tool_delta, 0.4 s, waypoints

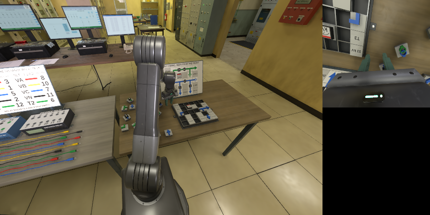R 61 582 665, 1 100 -1, -85 0 -53, 37. Base. Head -16 43. Camera 1469, 0 69 73, 100 0 0

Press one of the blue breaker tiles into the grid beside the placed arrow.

R407535518500499473501 B500500500
